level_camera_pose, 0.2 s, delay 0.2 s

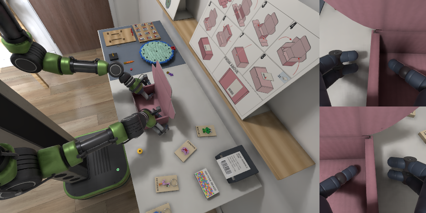R 46 708 339, 70 70 14, 33 -15 -93, 48, tips 0 -34 132, 12 31 130, -12 31 130. L -28 708 549, 63 70 33, 33 15 -93, 48, tips 0 34 132, 12 -31 130, -12 -30 130. Base. Camera 723, 3 85 53, 100 -3 0
R511677335570570514533485407048t500500500i500500500m500500500 L493677387563570533533515407048t500500500i500500500m500500500 B500500500

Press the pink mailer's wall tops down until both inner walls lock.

R511675336562577514533491406047t500501497m500500501 L494675386557577528533509406047t500499498m500499500
